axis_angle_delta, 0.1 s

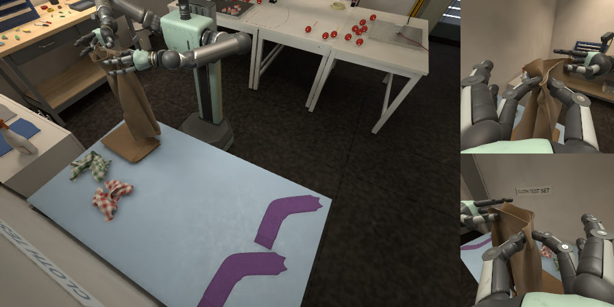R 660 -25 1323, 82 58 0, 58 -82 0, 2, tips 0 -22 144, 23 78 145, 0 -3 143, -23 78 145. L 684 127 1334, 44 -90 0, -90 -44 -1, 1, tips 0 21 144, 23 -78 145, 0 2 144, -23 -77 146. Base. Camera 1204 968 1824, -52 -30 -80, -49 87 0

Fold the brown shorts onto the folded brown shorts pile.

right position: -0.2 0.1 0.7; rotation: -0.19 -0.73 0.66 0.1; gripper: 0.0; thumb: 0.0 1.4 -0.5; index: 0.0 0.0 0.0; middle: 0.0 -1.7 -1.1; ring: 0.0 0.0 0.0
left position: -0.2 0.0 0.0; rotation: -0.01 0.03 1.00 2.0; gripper: 0.0; thumb: 0.0 -1.5 -0.5; index: 0.0 0.0 0.0; middle: 0.0 2.0 -1.3; ring: 0.0 -0.1 -0.1
base: 0.0 0.0 0.0
